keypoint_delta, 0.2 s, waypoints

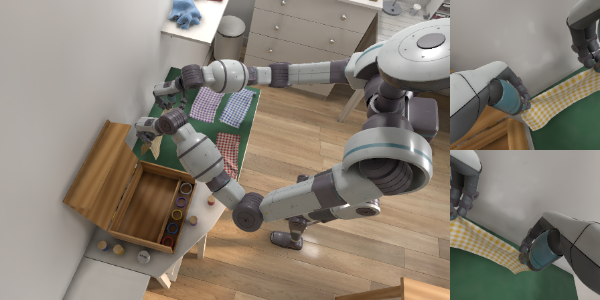R -176 1180 882, -5 100 0, -96 -5 27, 0, tips 22 46 152, 30 65 153, 6 59 154. L -224 1176 705, -5 100 2, 96 6 -27, 0, tips 22 -52 153, 30 -70 154, 6 -60 154. Base. Camera 1328, 8 87 49, 100 -9 0

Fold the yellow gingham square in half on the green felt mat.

R499500501502500498502500498t500502499i500500499m500499499 L499500500502500500502500500t500492497i500504499m500501500 B500500500
